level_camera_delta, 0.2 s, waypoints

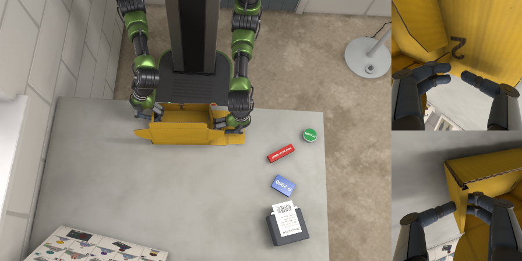R -180 1395 494, 30 89 -34, 95 -31 3, 3, tips 0 -8 125, 12 12 130, -12 13 131. L 95 1404 444, -49 86 -15, 87 48 -10, 15, tips 0 15 126, 12 -18 129, -12 -17 129. Base. Camera 1435, -1 95 31, 100 1 0

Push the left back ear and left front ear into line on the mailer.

R502508501501500499497t500514491i500486493m500484492 L470504499500500500508t500506504i500498502m500497502 B500500500
